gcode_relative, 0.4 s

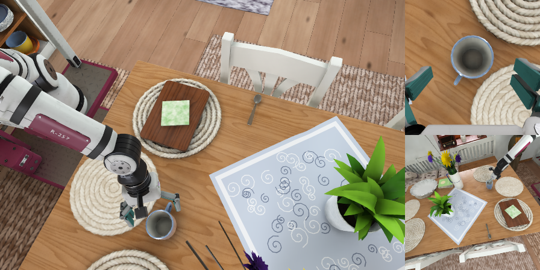R 820 -234 893, 22 -33 -92, -84 -55 -1, 118. Camera 1022 -261 1639, -20 36 -91, 93 35 -7

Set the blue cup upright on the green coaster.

G91 G1 X8.0 Y-11.3 Z-33.3 A0.0 B0.0 C0.0 S115.1
